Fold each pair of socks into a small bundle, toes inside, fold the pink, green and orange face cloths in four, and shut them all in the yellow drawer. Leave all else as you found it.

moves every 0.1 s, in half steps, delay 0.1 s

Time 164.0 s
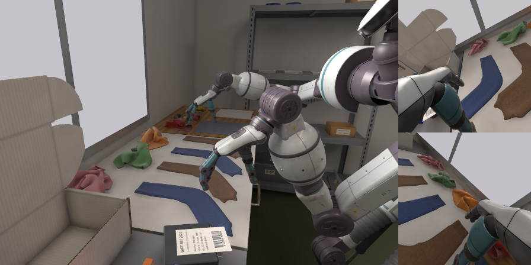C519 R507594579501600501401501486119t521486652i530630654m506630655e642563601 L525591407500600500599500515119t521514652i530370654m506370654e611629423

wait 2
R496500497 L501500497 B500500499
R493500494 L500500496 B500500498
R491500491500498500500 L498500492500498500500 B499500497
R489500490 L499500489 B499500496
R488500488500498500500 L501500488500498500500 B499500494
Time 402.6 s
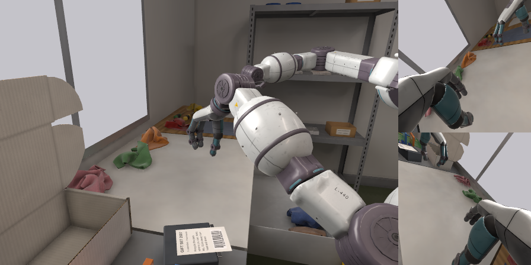C519 R540586543500600500406500465100t521498654i530618655m506618655e666511599 L507579445494600508566509425046t522475653i530410654m506409654e580581337

Li500499500
Lt500501500m500499500
hold
B505500500
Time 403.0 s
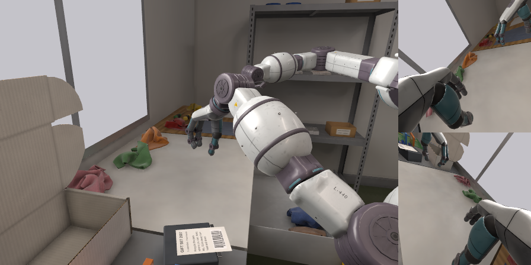C519 R540586543500600500406500465100t521498654i530618655m506618655e666511599 L507579445494599508566510425046t522476653i530409654m506409654e580581337

B517500500
B532500499
B542500499
B541500499
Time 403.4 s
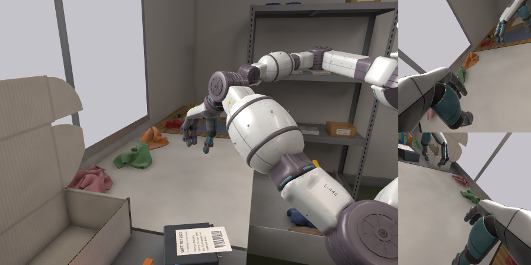C519 R531585546499600500406499466100t521497654i530618655m506618655e657511601 L497579448493599508566511425046t522476653i530409654m506408654e570581339

B529500500
hold
hold
hold
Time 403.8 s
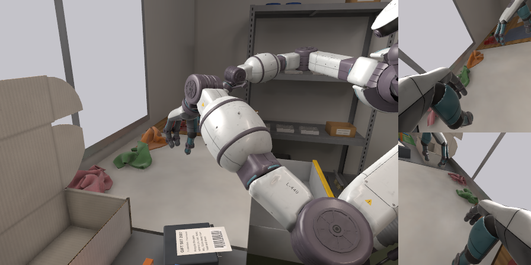C519 R523586548500600500406500465100t521498654i530618655m506619655e649511603 L489580450494600508566510425046t522476653i530409654m506408654e562581341

hold
hold
hold
hold
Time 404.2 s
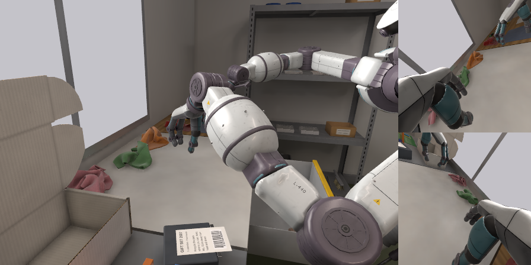C519 R523586548500600500406500465100t521498654i530618655m506619655e650511603 L489580450494600508566510425046t522476653i530409654m506408654e563581341

hold
hold
hold
hold
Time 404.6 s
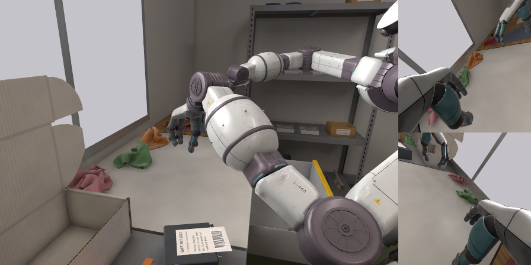C519 R524585548500600500406500465100t521498654i530618655m506619655e650511603 L490579450493599508566510425046t522476653i530409654m506408654e563581341

Re501514502
Re501528504
Re504540507
Re503542505 Le500500500
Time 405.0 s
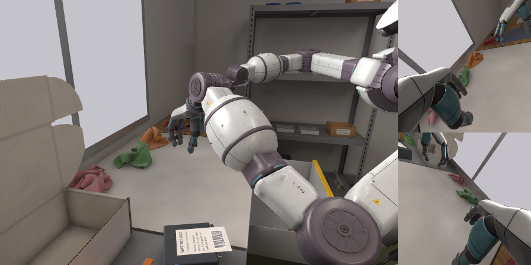C519 R524585548500600500406500465100t521498654i530618655m506619655e650516603 L490579450493599508566510425046t522476653i530409654m506408654e563581341

Re503542503
R498500499e503542503
Re501542502
Re502540501
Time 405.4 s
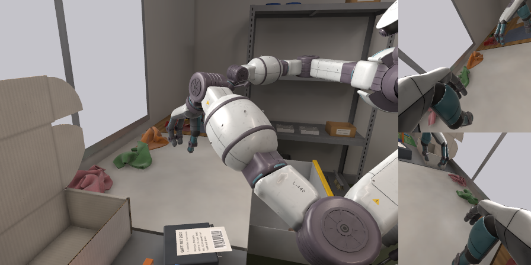C519 R524586547500600500406500465100t521498654i530618655m506619655e650524604 L490579450494599508566510425046t522476653i530409654m506408654e563581341

Re500538500
R500498500e504538501
Re502542499
Re499538498
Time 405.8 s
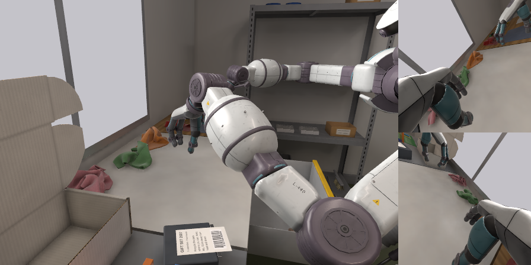C519 R524585548500600500406500466100t521498654i530618655m506619655e651532604 L490579450493599508566510425046t522476653i530409654m506408654e563581341

Re497540497
Re499542496
Re501542496
Re498542494
